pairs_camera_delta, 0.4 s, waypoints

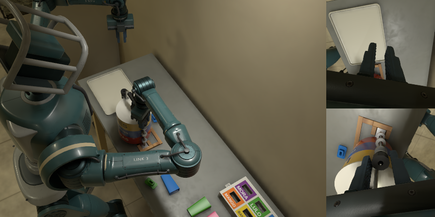R -73 53 1245, -4 60 80, -48 69 -54, 32. L -186 -310 1437, -4 60 80, 99 -9 12, 16. Base. Camera 1214, 4 -60 -80

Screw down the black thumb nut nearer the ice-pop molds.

R: position x=+0 y=+0 z=+0 rotation rx=+0.3 ry=-3.0 rz=-4.1 grip=-12 | L: position x=+0 y=+1 z=-1 rotation rx=+0.1 ry=-0.3 rz=+0.1 | base forward=+0 left=+0 turn_left=+0.0
